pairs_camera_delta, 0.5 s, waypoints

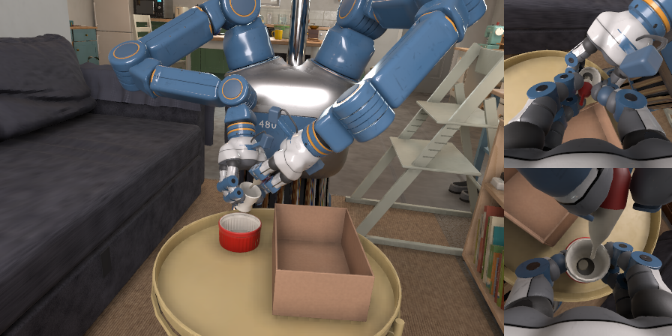R -11 53 784, 9 97 -23, -82 -6 -57, 28, tips 0 -28 115, 15 26 117, -16 20 117. L 31 6 723, -62 42 66, 42 -53 73, 7, tips 0 15 115, 16 -14 117, -16 -14 116. Camera 941, 5 -93 -36

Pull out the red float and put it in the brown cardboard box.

R: position x=+0 y=+0 z=+0 grip=-15 thumb thumb_x=+0 thumb_y=+6 thumb_z=-2 index index_x=+0 index_y=-4 index_z=-1 middle middle_x=+3 middle_y=-8 middle_z=-4 | L: position x=+33 y=+9 z=-16 rotation rx=-2.8 ry=+10.0 rz=-13.0 grip=-4 thumb thumb_x=+0 thumb_y=-2 thumb_z=-1 index index_x=-3 index_y=+2 index_z=-1 middle middle_x=+3 middle_y=+2 middle_z=-1
